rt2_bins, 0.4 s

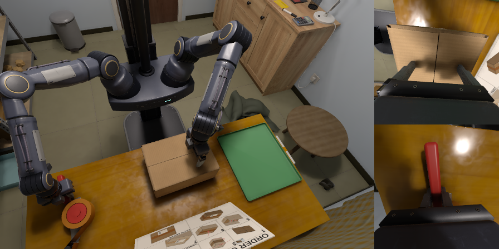R 507 -478 20, 0 0 -100, -18 98 0, 22. L 524 67 137, 0 -8 -100, 100 3 0, 109. Base. Camera 822 -126 918, -47 23 -85, 34 94 7

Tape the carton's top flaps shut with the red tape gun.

0 130 131 169 129 125 125 255 128 128 128 128 128 128 1 128 128 128
